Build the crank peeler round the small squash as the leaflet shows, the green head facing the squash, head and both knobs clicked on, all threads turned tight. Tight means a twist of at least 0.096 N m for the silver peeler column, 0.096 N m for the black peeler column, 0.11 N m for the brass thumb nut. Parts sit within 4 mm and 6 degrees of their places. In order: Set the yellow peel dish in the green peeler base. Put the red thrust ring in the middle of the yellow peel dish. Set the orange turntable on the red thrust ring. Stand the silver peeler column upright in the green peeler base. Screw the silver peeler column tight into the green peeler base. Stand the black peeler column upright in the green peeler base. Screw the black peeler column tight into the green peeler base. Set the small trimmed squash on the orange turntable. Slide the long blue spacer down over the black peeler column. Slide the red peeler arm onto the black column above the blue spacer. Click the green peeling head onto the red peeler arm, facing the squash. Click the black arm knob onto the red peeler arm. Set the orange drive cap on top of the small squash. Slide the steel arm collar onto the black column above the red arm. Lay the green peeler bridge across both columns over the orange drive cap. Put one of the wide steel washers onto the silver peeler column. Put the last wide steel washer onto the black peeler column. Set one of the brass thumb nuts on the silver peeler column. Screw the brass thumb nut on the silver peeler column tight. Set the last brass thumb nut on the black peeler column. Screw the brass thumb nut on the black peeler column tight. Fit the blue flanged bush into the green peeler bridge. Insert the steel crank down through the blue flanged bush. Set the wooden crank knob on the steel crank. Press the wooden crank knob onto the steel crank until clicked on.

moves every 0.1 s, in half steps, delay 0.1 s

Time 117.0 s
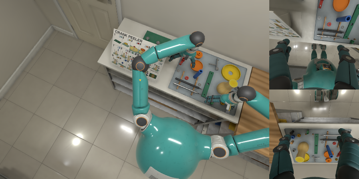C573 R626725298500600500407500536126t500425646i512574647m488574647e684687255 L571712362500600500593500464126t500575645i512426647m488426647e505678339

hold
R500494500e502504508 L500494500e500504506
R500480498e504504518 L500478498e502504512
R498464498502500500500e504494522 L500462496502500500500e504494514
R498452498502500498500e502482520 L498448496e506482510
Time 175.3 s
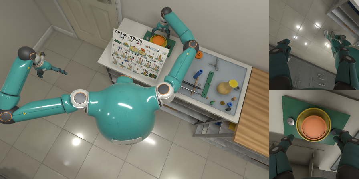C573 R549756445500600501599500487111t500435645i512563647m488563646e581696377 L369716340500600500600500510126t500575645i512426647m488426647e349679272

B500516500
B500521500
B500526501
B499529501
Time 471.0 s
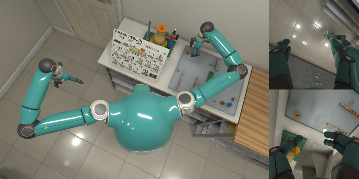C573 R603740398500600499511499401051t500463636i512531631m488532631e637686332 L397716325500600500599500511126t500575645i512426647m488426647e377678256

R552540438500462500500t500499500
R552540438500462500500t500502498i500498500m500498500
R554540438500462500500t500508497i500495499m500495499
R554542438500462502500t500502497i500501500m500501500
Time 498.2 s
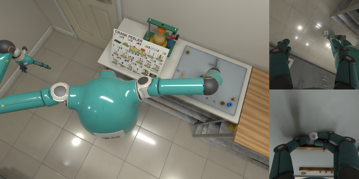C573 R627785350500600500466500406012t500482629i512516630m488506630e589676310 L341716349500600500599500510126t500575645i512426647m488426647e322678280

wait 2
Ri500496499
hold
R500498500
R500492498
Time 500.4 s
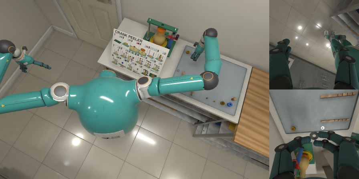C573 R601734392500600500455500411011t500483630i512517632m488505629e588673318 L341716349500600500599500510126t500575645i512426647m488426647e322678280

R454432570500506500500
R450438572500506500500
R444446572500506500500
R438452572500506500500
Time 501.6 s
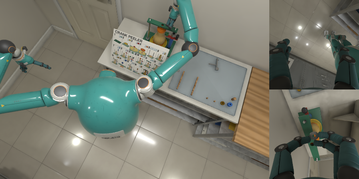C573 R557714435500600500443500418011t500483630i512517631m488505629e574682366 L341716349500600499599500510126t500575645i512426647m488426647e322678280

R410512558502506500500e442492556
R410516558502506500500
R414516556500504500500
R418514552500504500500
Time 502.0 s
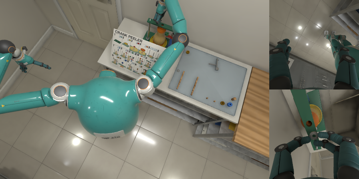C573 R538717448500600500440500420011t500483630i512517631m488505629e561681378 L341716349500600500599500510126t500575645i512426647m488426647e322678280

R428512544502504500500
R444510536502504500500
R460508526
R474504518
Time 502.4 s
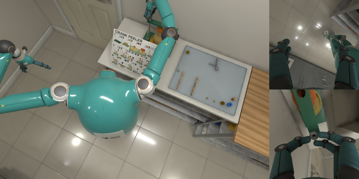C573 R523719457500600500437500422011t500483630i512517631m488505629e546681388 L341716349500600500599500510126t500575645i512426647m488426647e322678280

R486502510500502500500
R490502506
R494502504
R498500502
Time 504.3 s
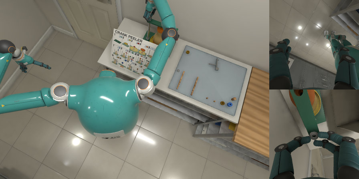C573 R524721456500600500437500423011t500483630i512517631m488505629e547682388 L341716349500600500599500510126t500575645i512426647m488426647e322678280

R500502500
R500504500
R502506500502500500500
R502506500
R500506500
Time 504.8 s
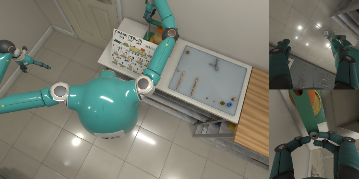C573 R524722456500600501437501423011t500483630i512517631m488505629e548683388 L341716349500600500599500510126t500575645i512426647m488426647e322678280

R500508500
R500510500
R500510500
R500510500
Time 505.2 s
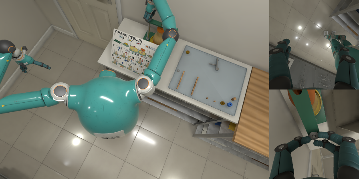C573 R524724456500600501437501423011t500483630i512517631m488505629e549684388 L341716349500600500599500510126t500575645i512426647m488426647e322678280

R500510500
R500510500
R500506500
R500504500
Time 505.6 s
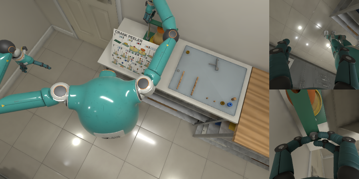C573 R524726456500600501437501423011t500483630i512517631m488505629e549685387 L341716349500600500599500510126t500575645i512426647m488426647e322678280

R500504500
R500506500
R500500500
hold
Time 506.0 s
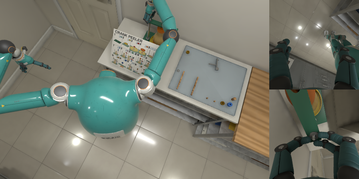C573 R524726456500600501437501423011t500483630i512517631m488505629e549685387 L341716349500600500599500510126t500575645i512426647m488426647e322678280

hold
hold
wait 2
Ri500494498
Rt500502499i500497499
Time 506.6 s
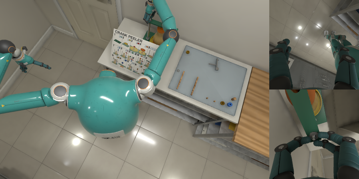C573 R524726456500600501437501423011t500483630i512517631m488505629e549685387 L341716349500600500599500510126t500575645i512426647m488426647e322678280

Rt500499500i500501500
Rt500498500i500502500m500502500
Rt500497500i500503500m500504500
Rt500495500i500505500m500507500
Rt500489501i500511500m500518501
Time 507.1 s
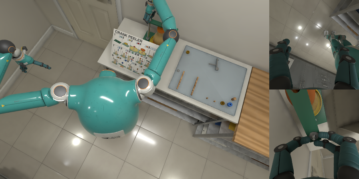C573 R524726456500600501437501423015t500481630i512519631m488507629e549685387 L341716349500600500599500510126t500575645i512426647m488426647e322678280

Rt500491501
Rt500493501i500506500m500513501
Rt500499500i500501500
Rt500501499i500498500
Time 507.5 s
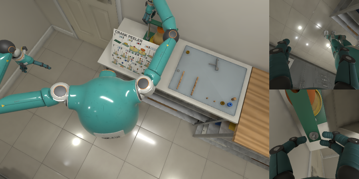C573 R524726456500600501437501423036t500472631i512528631m488523630e549685387 L341716349500600500599500510126t500575645i512426647m488426647e322678280

Rt500502499
hold
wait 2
R502484500
R504460498
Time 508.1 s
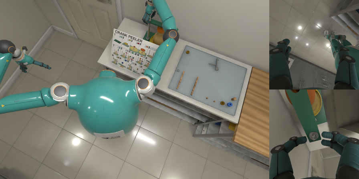C573 R524726456500600501437501423035t500473629i512526631m488525631e549685387 L341716349500600500599500510126t500575645i512426647m488426647e322678280

R512448492500492500500
R526454484500480500500
R538468478500470500500
R544480474500464500500
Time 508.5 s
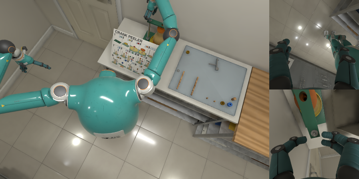C573 R527717454500600501442501418035t500473629i512526631m488525631e550681386 L341716349500600500599500510126t500575645i512426647m488426647e322678280

R546486472500462500500
R548488472500462500500e538484468
R548488472500462500500
R548486470500462500500
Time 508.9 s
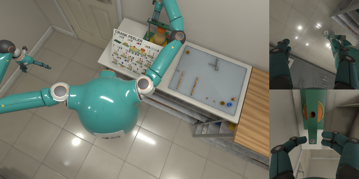C573 R537713449500600501467501406035t500473629i512526631m488525631e558679380 L341716349500600500599500510126t500575645i512426647m488426647e322678280

R548492470498462500500
R548490472500462500500
R546490472500462500500
R546494470500462500500
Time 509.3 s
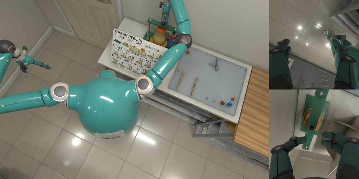C573 R547711442499600501496501400035t500473629i512526631m488525631e565678374 L341716349500600500599500510126t500575645i512426647m488426647e322678280

R544498470500462500500
R542502470500462500500
R540504468500462500500
R538508468500462498500
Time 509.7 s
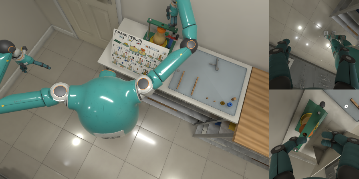C573 R557710435499600500524501403035t500473629i512526631m488525631e572678367 L341716349500600500599500510126t500575645i512426647m488426647e322678280

R536512468500462498500
R534516468500462500500
R530518468500462500500
R526520470500462500500
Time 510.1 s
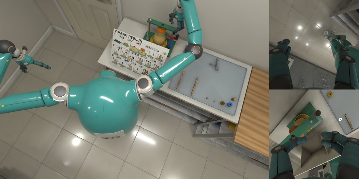C573 R565712428500600500551500414035t500473629i512526631m488525631e578679359 L341716349500600500599500510126t500575645i512426647m488426647e322678280

R524522470500462500500
R524526470500462500500
R522528470500462500500
R520530470500462500500
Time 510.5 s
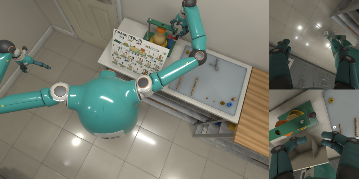C573 R571717422500600500574500433035t500473629i512526631m488525631e583680351 L341716349500600500599500510126t500575645i512426647m488426647e322678280

R518532468500462500500
R518536468500462500500
R516538468500462500500
R514540468500462500500
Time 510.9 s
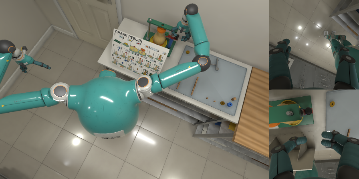C573 R575724415500600500590500457035t500473629i512526631m488525631e586680342 L341716349500600500599500510126t500575645i512426647m488426647e322678280

R514542468500462500500
R514544466500462500500
R512544466500462500500
R512544466500462500500
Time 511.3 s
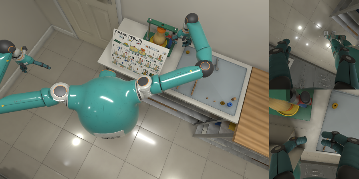C573 R578735406500600500599500488035t500473629i512526631m488525631e588678332 L341716349500600500599500510126t500575645i512426647m488426647e322678280

R514546468500464500500
R514546468500462500500
R514544466500462500500
R512542466500462500500
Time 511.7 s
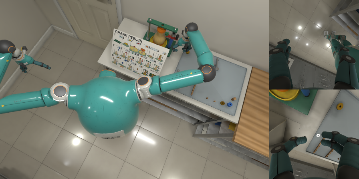C573 R581744400501600500599500514035t500473629i512526631m488525631e589677326 L341716349500600500599500510126t500575645i512426647m488426647e322678280

R512544466500462500500
R512546468500462500500
R514544468502462500500
R514544466500462500500
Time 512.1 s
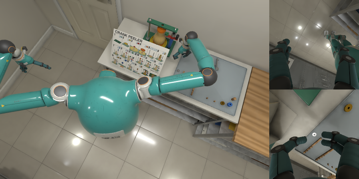C573 R584753393501600500591500541035t500473629i512526631m488525631e588675321 L341716349500600500599500510126t500575645i512426647m488426647e322678280

R512544466500464500500e500502482
R512546468500462500500
R512540470502464500500
R512534474500470500500
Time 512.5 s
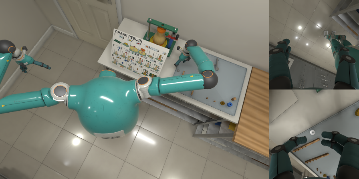C573 R586763385501600500575500566035t500473629i512526631m488525631e588675317 L341716349500600499599500510126t500575645i512426647m488426647e322678280

R508528478500476500500
R506522484500482500500
R504512490500490500500
R502508496500494500500
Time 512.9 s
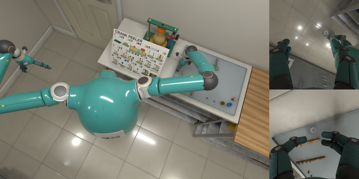C573 R588770381501600500561499579035t500473629i512526631m488525631e588674315 L341716349500600500599500510126t500575645i512426647m488426647e322678280

R502506498500496500500
R500504498500496500500
R500504496
R502504496500498500500
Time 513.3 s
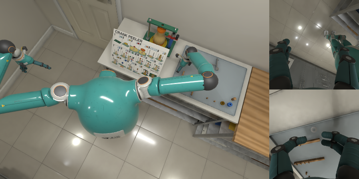C573 R589771380500600500558500581035t500473629i512526631m488525631e588674315 L341716349500600500599500510126t500575645i512426647m488426647e322678280

R502502498500498500500
R500502500500498500500
hold
R500500500
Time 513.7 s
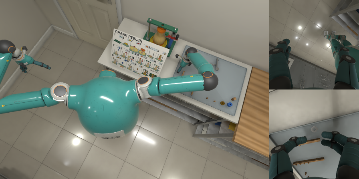C573 R589772379500600500557500582035t500473629i512526631m488525631e588674315 L341716349500600500599500510126t500575645i512426647m488426647e322678280

hold
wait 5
R502520500
R504542500
R504548502
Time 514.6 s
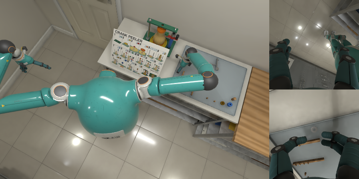C573 R589773379500600500557500582035t500473629i512526631m488525631e588675316 L341716349500600500599500510126t500575645i512426647m488426647e322678280

R502544502
R500534500
R500524498
R500514500500500500500
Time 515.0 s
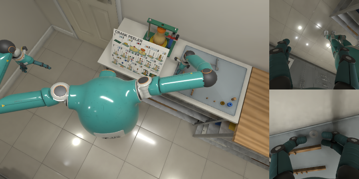C573 R590783379500600500557500582035t500473629i512526631m488525631e589677321 L341716349500600500599500510126t500575645i512426647m488426647e322678280

hold
hold
hold
hold
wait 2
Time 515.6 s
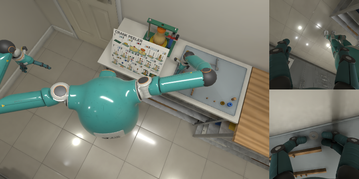C573 R590784379500600500557500582035t500473629i512526631m488525631e589678322 L341716349500600500599500510126t500575645i512426647m488426647e322678280

R500502500
R500504500
R500506500
R500506500
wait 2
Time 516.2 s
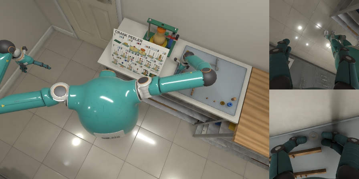C573 R590785379500600500557500582035t500473629i512525630m488525630e589678322 L341716349500600500599500510126t500575645i512426647m488426647e322678280

Rt500504500i500495500m500496500
hold
R500504498m500496500
Rt500503501i500496501m500496501
Ri500496501m500496501
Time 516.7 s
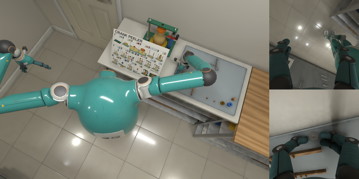C573 R590785379500600500557500582027t500477629i512521630m488521630e589678322 L341716349500600500599500510126t500575645i512426647m488426647e322678280

Rt500503501i500496501m500496501
Rt500503500i500495500m500495500
Rt500504500i500495500m500495500
Ri500495500m500495500
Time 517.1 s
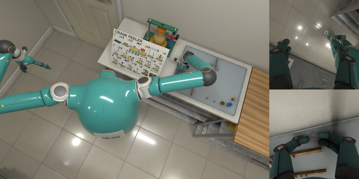C573 R590785379500600500557500582019t500480629i512516630m488516630e589678322 L341716349500600500599500510126t500575645i512426647m488426647e322678280

Rt500504500i500495500m500495500
Rt500499500i500501500m500495500
Rm500495500
Rm500495501
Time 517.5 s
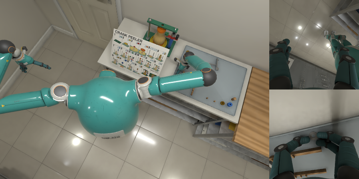C573 R590785379500600500557500582014t500481629i512515631m488511630e589678322 L341716349500600500599500510126t500575645i512426647m488426647e322678280

Rm500496500
Rm500496501
Rt500503500i500499500m500500499
Rt500505499i500497499m500499499
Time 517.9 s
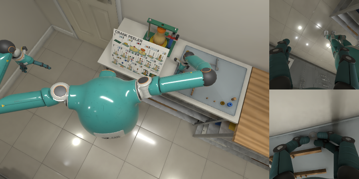C573 R590785379500600500557500582012t500481629i512515630m488505630e589678322 L341716349500600500599500510126t500575645i512426647m488426647e322678280

hold
R500506500i500496499
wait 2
R500496500
R500488500
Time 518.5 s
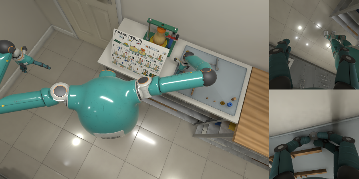C573 R590785379500600500557500582011t500482629i512516630m488505629e589678322 L341716349500600500599500510126t500575645i512426647m488426647e322678280

R500482500t500504499i500495498
R500474502i500494498m500499500
R498452508500504500500
R494430516500508500500
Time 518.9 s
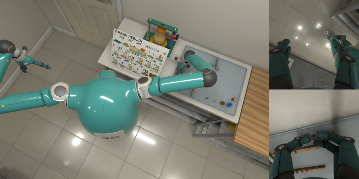C573 R590780380500600500557500582010t500483630i512516631m488505629e589677320 L341716349500600500599500510126t500575645i512426647m488426647e322678280

R490414528500514500500
R486404538498518500500
R484400542498520502500
R486402542498522502500
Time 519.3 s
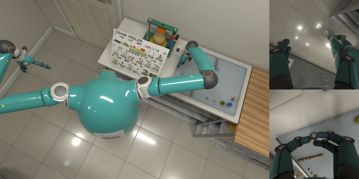C573 R587758387500600500568500574010t500483630i512516632m488504629e588674317 L341716349500600500599500510126t500575645i512426647m488426647e322678280

R486402546500522500500
R484406548500522500500
R480408554500524500500
R478414564498524500500
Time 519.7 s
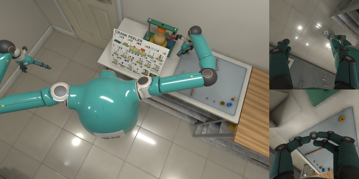C573 R583736398500600500580500560010t500483630i512516632m488504629e588675324 L341716349500600500599500510126t500575645i512426647m488426647e322678280

R476426574498524500500
R474436582500524500500
R472454582500522500500e478518594
R472468578500520500500
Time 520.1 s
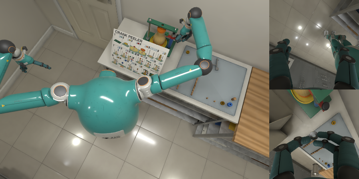C573 R578723413499600500588501547010t500483630i512516632m488504629e587680338 L341716349500600500599500510126t500575645i512426647m488426647e322678280

R476482566500516498500
R482494552500512498500
R490498536
R494498520500504500500
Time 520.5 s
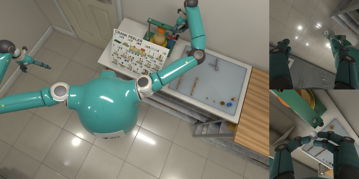C573 R573720426500600499593501537010t500483630i512516632m488504629e582682354 L341716349500600500599500510126t500575645i512426647m488426647e322678280

R498500510
hold
R500502502502500500500
hold
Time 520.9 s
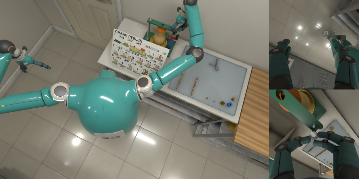C573 R573720428500600499593501536010t500483630i512516632m488504629e580683358 L341716349500600500599500510126t500575645i512426647m488426647e322678280

hold
hold
hold
R496502512
R492504524500500498500
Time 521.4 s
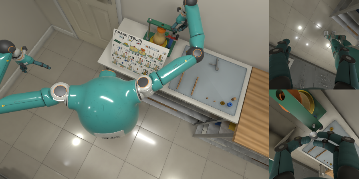C573 R573720429499600500593501536010t500483630i512516632m488504629e580683357 L341716349500600500599500510126t500575645i512426647m488426647e322678280

R492504524
R494504516
R496502508
R498502504
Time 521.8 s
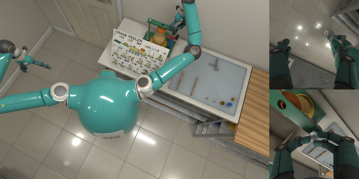C573 R571721433500600500593500536010t500483630i512516632m488504629e578683361 L341716349500600500599500510126t500575645i512426647m488426647e322678280

hold
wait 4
R500502502
R500504502
R500506500
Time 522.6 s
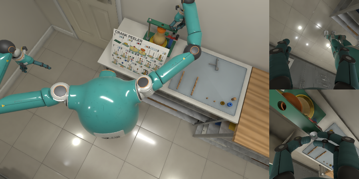C573 R571721433500600500593500536010t500483630i512516632m488504629e577684362 L341716349500600500599500510126t500575645i512426647m488426647e322678280

R500506500
R502508500
R500510500
R500510500
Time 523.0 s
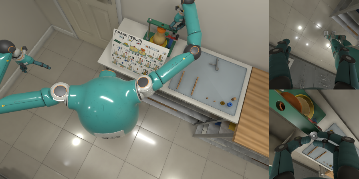C573 R571723433500600500593500536010t500483630i512516632m488504629e578684362 L341716349500600500599500510126t500575645i512426647m488426647e322678280

R500510500
R500510500
R500510500
R500508500i500494496
